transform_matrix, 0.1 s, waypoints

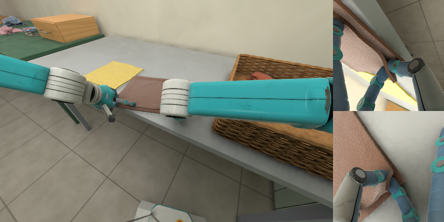R 479 35 19, 65 -1 -76, -76 1 -65, 0, tips 0 -8 120, 83 0 119, 0 2 117, -75 0 122. L 470 299 18, 65 2 -76, -76 1 -65, 0, tips 0 6 121, 76 0 122, 0 -5 120, -84 0 118. Base. Head 13 46. Camera 155 18 341, 68 15 -72, 22 -98 0
right matrix: -0.010 -0.764 0.645 0.479 -1.000 0.008 -0.006 0.035 0.000 -0.645 -0.764 0.019; gripper: 0.000; thumb: 0.000 -0.008 0.120; index: 0.083 0.000 0.119; middle: 0.000 0.002 0.117; ring: -0.075 0.000 0.122
left matrix: 0.003 -0.763 0.646 0.470 -1.000 0.009 0.015 0.299 -0.017 -0.646 -0.763 0.018; gripper: 0.000; thumb: 0.000 0.006 0.121; index: 0.076 0.000 0.122; middle: 0.000 -0.005 0.120; ring: -0.084 0.000 0.118
base: 0.000 0.000 0.000
head: 0.221 0.798

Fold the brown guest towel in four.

right matrix: -0.011 -0.764 0.645 0.480 -1.000 0.008 -0.007 0.035 0.000 -0.645 -0.764 0.020; thumb: 0.000 0.004 0.113; index: 0.085 0.000 0.117; middle: 0.000 -0.010 0.109; ring: -0.076 0.000 0.122
left matrix: 0.003 -0.767 0.642 0.470 -1.000 0.010 0.016 0.299 -0.019 -0.642 -0.767 0.019; thumb: 0.000 -0.005 0.114; index: 0.078 0.000 0.121; middle: 0.000 0.011 0.109; ring: -0.086 0.000 0.117
base: -0.001 0.000 -0.001
head: 0.210 0.789
